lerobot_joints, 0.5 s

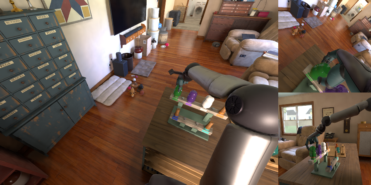R joints -8 31 11 78 -13 35 11, 660 172 233, -1 0 -100, 98 21 -1, 41, tips 15 18 124, 24 73 125, 6 74 125, -10 41 56, -22 42 51. Torso joints 625. Base. Camera 18 188 735, 66 30 -69, 41 -91 0
{"j1.pos": -7.9, "j2.pos": 31.5, "j3.pos": 10.6, "j4.pos": 78.4, "j5.pos": -12.8, "j6.pos": 34.8, "j7.pos": 11.3, "grip.pos": 43, "thumb_x.pos": 14.5, "thumb_y.pos": 17.6, "thumb_z.pos": 124.3, "index_x.pos": 24.0, "index_y.pos": 73.3, "index_z.pos": 125.4, "middle_x.pos": 6.1, "middle_y.pos": 73.9, "middle_z.pos": 125.2, "ring_x.pos": -9.7, "ring_y.pos": 41.3, "ring_z.pos": 56.4, "little_x.pos": -21.7, "little_y.pos": 41.6, "little_z.pos": 51.1, "t1.pos": 624.6, "forward.pos": 0.0, "left.pos": 0.0, "turn_left.pos": 0.0}

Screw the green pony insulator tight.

{"j1.pos": -37.0, "j2.pos": 44.3, "j3.pos": -21.4, "j4.pos": 59.7, "j5.pos": -22.8, "j6.pos": 70.3, "j7.pos": 82.7, "grip.pos": 26, "thumb_x.pos": 19.1, "thumb_y.pos": 46.2, "thumb_z.pos": 116.8, "index_x.pos": 22.0, "index_y.pos": 57.7, "index_z.pos": 121.9, "middle_x.pos": 5.8, "middle_y.pos": 59.4, "middle_z.pos": 120.7, "ring_x.pos": -9.7, "ring_y.pos": 42.3, "ring_z.pos": 56.0, "little_x.pos": -21.4, "little_y.pos": 41.6, "little_z.pos": 51.0, "t1.pos": 624.5, "forward.pos": -0.1, "left.pos": -0.2, "turn_left.pos": 0.0}
